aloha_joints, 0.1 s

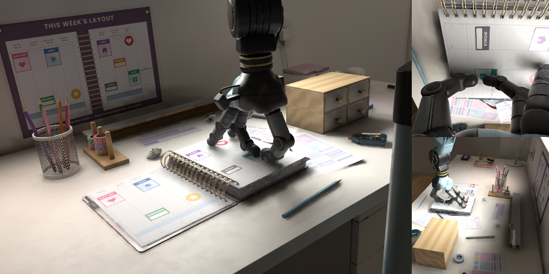R joints 39 79 0 125 1 -25 -28, 328 -218 29, 0 0 -100, 98 -22 0, 8, tips 0 -17 157, 30 122 159, 0 14 159, -30 124 157. Torso joints 801. Base. Camera -101 385 361, 65 -68 -36, -74 -66 -9
[0.687, 1.381, 0.005, 2.190, 0.015, -0.429, -0.482, 0.05, 0.000, -0.017, 0.157, 0.030, 0.122, 0.159, 0.000, 0.014, 0.159, -0.030, 0.124, 0.157, 0.801, 0.000, 0.000, 0.000]

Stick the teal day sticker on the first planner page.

[0.686, 1.384, 0.004, 2.185, 0.015, -0.428, -0.482, 0.06, 0.000, -0.017, 0.157, 0.030, 0.126, 0.156, 0.000, 0.015, 0.161, -0.030, 0.125, 0.157, 0.801, 0.000, 0.000, 0.000]
